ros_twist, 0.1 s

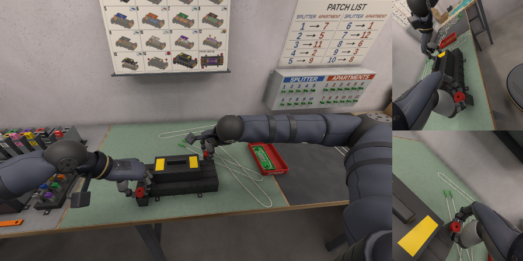R 508 -218 71, 0 0 -100, 100 -8 0, 19, tips 16 30 124, 24 65 125, 6 64 125, -10 41 58, -21 40 53. L 436 40 71, 0 0 -100, -12 99 0, 19, tips 16 -30 124, 24 -63 125, 6 -64 125, -9 -40 58, -21 -40 53. Base. Head -20 39. Camera 131 -30 519, 73 -27 -62, -35 -94 0

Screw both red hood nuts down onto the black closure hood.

right_twist: {linear: {x: 0.000, y: 0.000, z: 0.000}, angular: {x: -0.04, y: -0.03, z: -1.80}}
right_gripper: {position: 0.004}
right_thumb: {thumb_x: -0.012, thumb_y: 0.012, thumb_z: 0.005}
right_index: {index_x: 0.000, index_y: 0.000, index_z: 0.000}
right_middle: {middle_x: 0.000, middle_y: 0.000, middle_z: 0.000}
right_ring: {ring_x: 0.001, ring_y: 0.006, ring_z: -0.014}
right_little: {little_x: -0.005, little_y: 0.010, little_z: -0.017}
left_twist: {linear: {x: 0.002, y: 0.001, z: -0.010}, angular: {x: -0.02, y: -0.01, z: -1.78}}
left_gripper: {position: 0.004}
left_thumb: {thumb_x: 0.000, thumb_y: 0.000, thumb_z: 0.000}
left_index: {index_x: 0.000, index_y: 0.000, index_z: 0.000}
left_middle: {middle_x: 0.000, middle_y: 0.000, middle_z: 0.000}
left_ring: {ring_x: 0.000, ring_y: 0.000, ring_z: 0.000}
left_little: {little_x: 0.000, little_y: 0.000, little_z: 0.000}
cmd_vel: {linear: {x: 0.000, y: 0.000}, angular: {z: 0.00}}
head: {pan: 0.00, tilt: 0.00}
